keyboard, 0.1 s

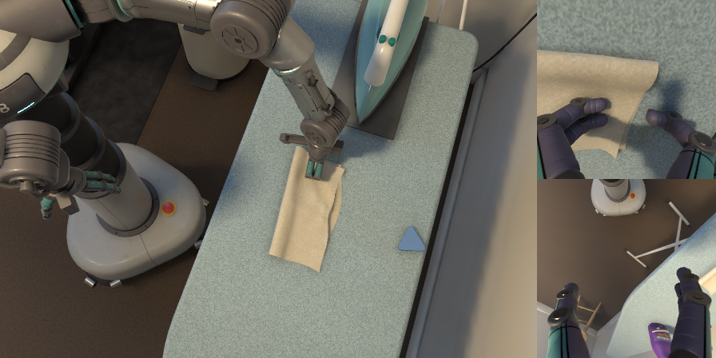R -263 742 217, 0 100 0, 90 0 44, 83, tips 0 -50 96, 8 49 97, -8 49 97. L 85 964 355, 0 100 -2, 24 2 97, 30, tips 0 21 84, 8 -20 85, -8 -20 85. Camera 1843, 0 95 32, 100 0 0

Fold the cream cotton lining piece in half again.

-
